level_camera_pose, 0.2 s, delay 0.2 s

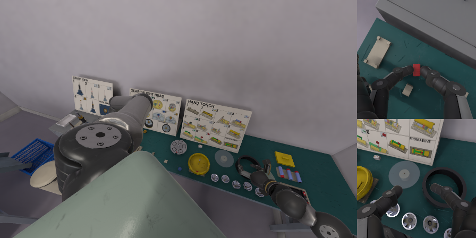R 353 614 246, -5 64 77, 100 1 6, 49, tips 0 -34 145, 23 103 129, 0 32 147, -23 100 131. L -518 734 562, -45 89 -5, -10 1 100, 10, tips 0 15 145, 23 -95 135, 0 -12 146, -23 -95 136. Base. Head 46 46. Camera 764, 0 72 69, 100 0 0
R588654312495564577600501506049t500500500i500500500m500500500r500500500 L371683390455589495490501600010t500500500i500500500m500500500r500500500 B500500500 E500500

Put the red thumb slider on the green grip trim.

Ri500500499m500499500r500502498 L371683390455589495490501600007t500499500m500501500r500497497
